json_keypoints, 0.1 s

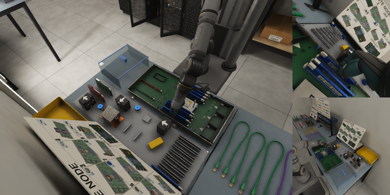R 475 111 35, 4 0 -100, 100 0 4, 0, tips 13 34 104, 14 47 106, 5 37 56. Base. Camera 823 269 684, -42 -40 -81, -63 77 -5
{"arm": {"points": [469.6, 110.9, 154.4, 464.8, 111.1, 34.1, 484.8, 111.1, 35.0], "thumb": [12.9, 34.0, 104.1], "index": [13.8, 46.6, 105.6], "middle": [5.4, 36.8, 55.8]}, "base": [0.0, 0.0, 0.000]}

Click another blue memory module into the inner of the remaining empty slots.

{"arm": {"points": [469.6, 110.9, 154.7, 464.8, 111.1, 34.3, 484.8, 111.1, 35.2], "thumb": [13.9, 40.0, 102.1], "index": [14.6, 39.1, 102.9], "middle": [5.4, 36.8, 53.8]}, "base": [0.0, 0.1, 0.000]}
